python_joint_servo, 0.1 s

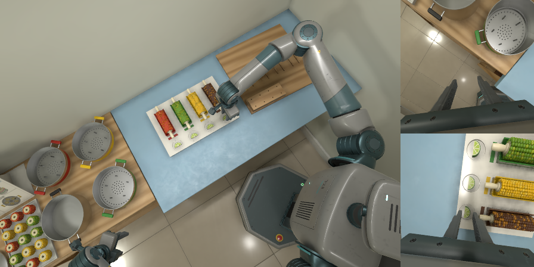R joints 102 42 -107 111 -84 79 8, 567 -215 49, -1 0 -100, 85 -53 0, 32. L joints 88 53 -71 71 -98 106 30, 680 502 140, 0 1 -100, 24 -97 0, 62. Torso joints 616. Base. Camera 443 135 1086, 18 -19 -96, -88 -48 -7
right.servo_j([1.787, 0.739, -1.874, 1.931, -1.473, 1.374, 0.143])
right.gripper.move(0.032)
left.servo_j([1.534, 0.920, -1.231, 1.232, -1.706, 1.852, 0.531])
left.gripper.move(0.062)
torso.move(0.616)
base.move(0.000, 0.000, 0.000)

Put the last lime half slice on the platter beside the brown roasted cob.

right.servo_j([1.900, 0.757, -1.840, 1.971, -1.365, 1.448, 0.153])
left.servo_j([1.534, 0.920, -1.231, 1.234, -1.706, 1.852, 0.531])
